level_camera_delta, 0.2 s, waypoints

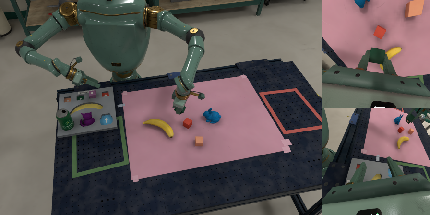R -344 1025 1009, 81 58 3, 34 -43 -83, 60. L 83 1041 853, -4 99 14, -40 11 -91, 35. Base. Camera 1170, -1 77 64, 100 1 0

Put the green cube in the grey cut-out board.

R519488492488493490500 L466489518511499517489 B500500500
